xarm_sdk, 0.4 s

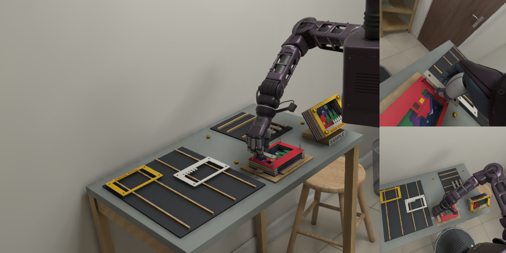R 377 5 79, -5 1 -100, 18 98 0, 12, tips 13 27 104, 17 52 105, 3 51 105, -11 49 102, -23 48 92. Base. Camera -202 1264 834, 51 -75 -42, -85 -51 -11
arm.set_servo_cartesian([377.2, 5.2, 79.0, -179.9, -2.9, 169.8])
arm.set_gripper_position(125)
arm.move_thumb(12.9, 26.7, 104.4)
arm.move_index(17.4, 51.6, 105.2)
arm.move_middle(3.2, 50.7, 104.8)
arm.move_ring(-10.6, 48.8, 102.2)
arm.move_little(-23.2, 47.6, 92.0)
base.move(0.0, 0.0, 0.0)

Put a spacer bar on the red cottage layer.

arm.set_servo_cartesian([376.0, 3.3, 68.7, -180.6, -2.0, 169.3])
arm.set_gripper_position(0)
arm.move_thumb(11.5, 36.7, 101.4)
arm.move_index(17.7, 44.9, 103.3)
arm.move_middle(3.4, 49.3, 103.7)
arm.move_ring(-10.8, 46.6, 101.6)
base.move(0.0, -0.2, 0.0)
